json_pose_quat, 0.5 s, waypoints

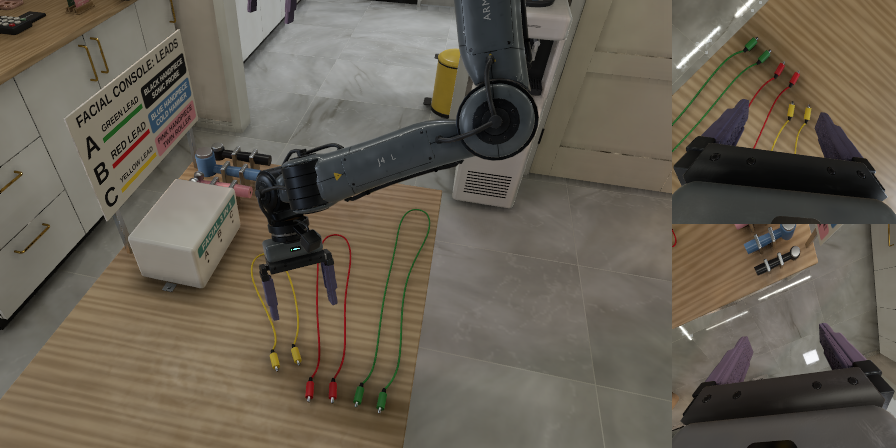R 565 12 386, 8 11 -99, 99 14 10, 94. L 95 525 128, -40 30 -87, 61 80 0, 94. Base. Camera -256 949 816, 41 -61 -67, -83 -56 0
{"right": {"position": [0.565, 0.012, 0.386], "rotation": [0.006, -0.654, -0.753, -0.071], "gripper": 0.094}, "left": {"position": [0.095, 0.525, 0.128], "rotation": [0.246, -0.310, -0.915, -0.081], "gripper": 0.094}, "base": [0.000, 0.000, 0.000]}

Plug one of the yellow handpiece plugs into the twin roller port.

{"left": {"position": [0.139, 0.549, 0.103], "gripper": 0.054}}
